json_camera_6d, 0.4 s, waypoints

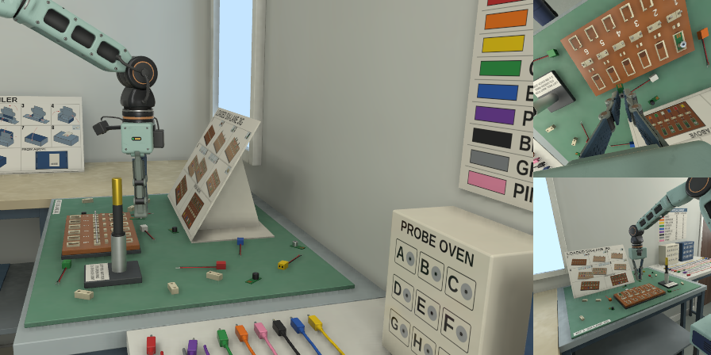R -267 63 1091, -2 98 20, -14 -20 97, 10. Base. Camera 374, 3 -98 -20
{"arm": {"position": [-0.267, 0.063, 1.091], "rotation": [-0.990, 0.011, -0.144, -0.143, -0.202, 0.969], "gripper": 0.010}, "base": [0.000, 0.000, 0.000]}

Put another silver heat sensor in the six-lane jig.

{"arm": {"position": [-0.311, 0.077, 1.117], "rotation": [-0.939, 0.040, -0.342, -0.343, -0.196, 0.918], "gripper": 0.007}, "base": [0.000, 0.000, 0.000]}
